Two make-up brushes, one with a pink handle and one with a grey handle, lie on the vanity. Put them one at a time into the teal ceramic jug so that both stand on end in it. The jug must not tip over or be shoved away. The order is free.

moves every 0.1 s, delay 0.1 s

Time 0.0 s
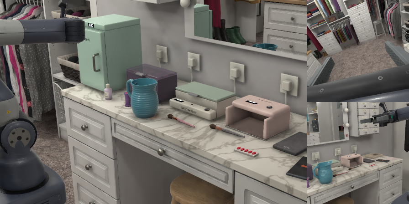C520 R401576658435509576576506564110e365556575

hold
R504503501499499498500
R509508503498499496500
R516516507497498492500
R524524510495496487500
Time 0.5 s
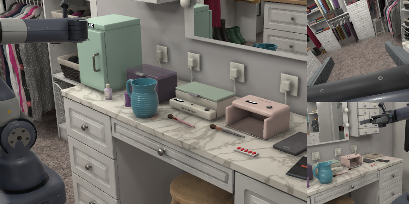C520 R404580659435515574576502566110e370554577

R530530513494495484500
R532531513493495484500
R534532514493495484500
R534531514493495484500
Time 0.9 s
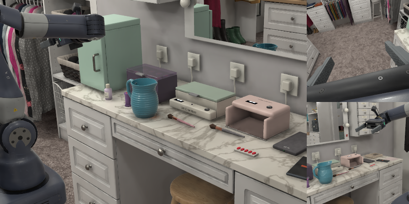C520 R418594666436538567569491572110e385551585

R535532515493496483500
R536532515494496483500
R536531514494495484500
R537532514493495484500
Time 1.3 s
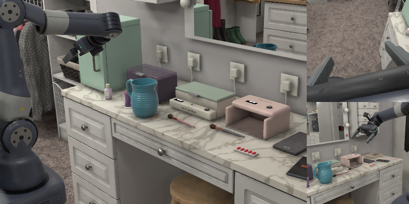C520 R434608673443559557560482578110e399551594

R537532515493496483500
R537532515494496483500
R537531515494495483500
R538531515493495483500
